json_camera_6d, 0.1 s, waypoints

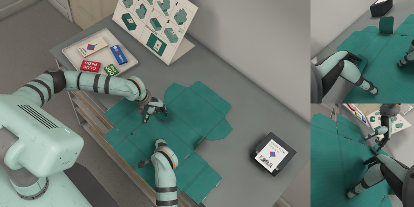R 13 196 1175, -6 52 85, 6 -85 53, 62, tips 13 -11 103, 13 89 104, 5 37 62. L 4 58 1229, -3 76 65, -89 28 -36, 60, tips 13 11 103, 13 -89 104, 5 -37 63. Base. Camera 1110, 4 -53 -85
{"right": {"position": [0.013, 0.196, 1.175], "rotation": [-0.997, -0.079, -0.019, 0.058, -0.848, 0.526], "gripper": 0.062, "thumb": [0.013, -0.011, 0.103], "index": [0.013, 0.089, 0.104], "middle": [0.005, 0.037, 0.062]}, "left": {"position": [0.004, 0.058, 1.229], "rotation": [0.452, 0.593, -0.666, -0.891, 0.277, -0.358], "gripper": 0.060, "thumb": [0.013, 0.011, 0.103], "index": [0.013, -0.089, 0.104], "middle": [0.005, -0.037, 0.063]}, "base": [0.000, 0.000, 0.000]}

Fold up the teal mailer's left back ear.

{"right": {"position": [0.013, 0.198, 1.178], "rotation": [-0.997, -0.078, -0.012, 0.060, -0.851, 0.522], "gripper": 0.047, "thumb": [0.014, -0.005, 0.105], "index": [0.013, 0.087, 0.104], "middle": [0.005, 0.036, 0.064]}, "left": {"position": [-0.006, 0.056, 1.198], "rotation": [0.341, 0.689, -0.639, -0.938, 0.204, -0.281], "gripper": 0.060, "thumb": [0.013, 0.011, 0.103], "index": [0.012, -0.089, 0.104], "middle": [0.005, -0.037, 0.063]}, "base": [0.000, 0.000, 0.000]}
